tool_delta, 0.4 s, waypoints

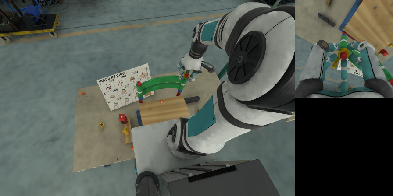R 218 561 443, 0 100 0, -99 0 10, 40, tips 0 -29 147, 27 -9 147, 16 22 147, -16 22 147, -27 -9 147. Base. Head -12 62. Camera 1033, 0 88 47, 100 0 0

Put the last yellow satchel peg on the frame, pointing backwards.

R499500495500500500507t500497500i502499500m502503500r498503500l496499500 B500500500 E501500
